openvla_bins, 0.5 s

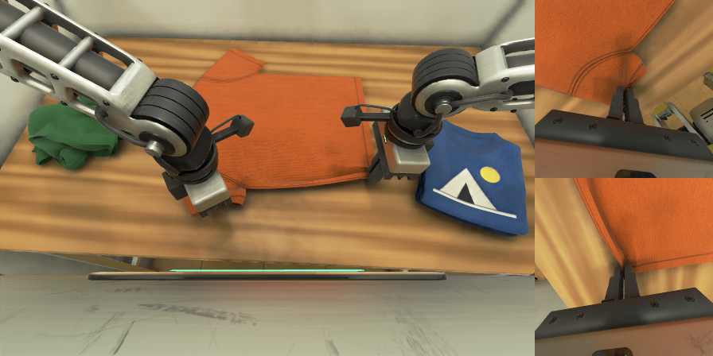R 207 -9 472, 0 49 87, 4 -87 49, 5. L -97 39 433, 0 48 88, 49 77 -42, 6. Base. Head 0 63. Camera 1243, 0 -45 -89

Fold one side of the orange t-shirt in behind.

128 116 121 115 128 128 15 129 100 113 120 136 144 16 128 128 128 128 128
